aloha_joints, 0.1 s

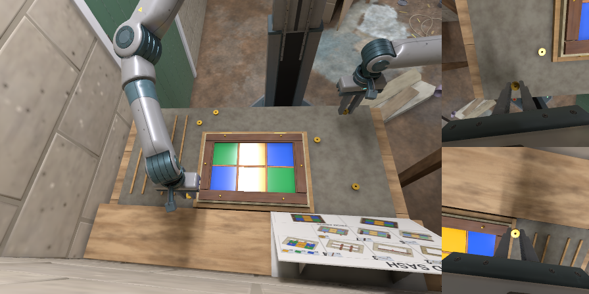R joints 57 39 -75 61 70 -73 -159, 684 -395 106, 0 -1 -100, 2 -100 1, 23. L joints 45 41 -93 128 -137 86 94, 338 163 105, 0 0 -100, 8 -100 0, 23. Torso joints 923. Base. Camera 880 -162 881, -44 -15 -89, -8 99 -13
[0.783, 0.722, -1.631, 2.235, -2.398, 1.495, 1.644, 0.18, 1.002, 0.679, -1.303, 1.072, 1.223, -1.270, -2.774, 0.18, 0.923, 0.000, 0.000, 0.000]

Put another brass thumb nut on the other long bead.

[0.738, 0.519, -1.500, 2.119, -2.370, 1.631, 2.027, 0.00, 1.003, 0.630, -1.341, 1.180, 1.191, -1.289, -2.758, 0.00, 0.923, 0.000, 0.000, 0.000]
